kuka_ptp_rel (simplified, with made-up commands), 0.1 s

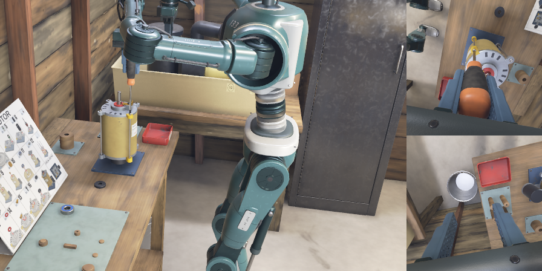R joints 119 69 -105 118 104 -97 48, 375 -305 385, -1 -1 -100, -1 100 -1, 50. L joints 97 24 -85 99 98 -97 -12, 432 52 370, 1 0 -100, 100 4 1, 29. Torso joints 484. Base. Camera 67 1611 921, 7 -90 -43, -99 -11 7

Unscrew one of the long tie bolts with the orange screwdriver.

R: PTP_REL {A1 0.07, A2 -0.06, A3 0.04, A4 -0.08, A5 0.09, A6 -0.09, A7 -0.01}
L: PTP_REL {A1 0.23, A2 0.13, A3 -0.16, A4 -0.01, A5 0.29, A6 0.07, A7 12.11}
L: GRIP(0.7)
